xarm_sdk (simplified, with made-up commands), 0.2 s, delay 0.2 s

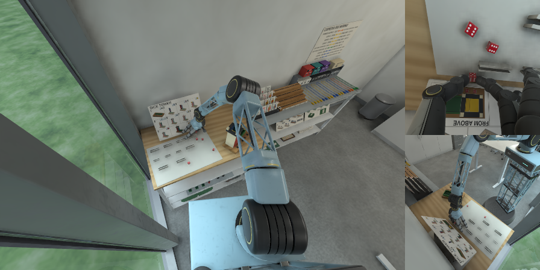R 863 171 36, 19 16 -97, -44 89 6, 12, tips 0 -19 176, 30 113 167, 0 17 178, -30 108 170. Camera 14 196 1087, 60 -6 -80, -10 -100 0
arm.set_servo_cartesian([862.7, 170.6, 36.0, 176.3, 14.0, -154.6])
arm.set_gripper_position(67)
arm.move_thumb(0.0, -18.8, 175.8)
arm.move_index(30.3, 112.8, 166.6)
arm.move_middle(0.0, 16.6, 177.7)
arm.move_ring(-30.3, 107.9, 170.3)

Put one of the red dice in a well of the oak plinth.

arm.set_servo_cartesian([862.7, 170.9, 58.8, 176.3, 14.0, -154.6])
arm.set_gripper_position(0)
arm.move_thumb(0.0, -15.4, 174.9)
arm.move_index(30.3, 109.0, 169.2)
arm.move_middle(0.0, 11.1, 175.9)
arm.move_ring(-30.3, 114.2, 165.2)
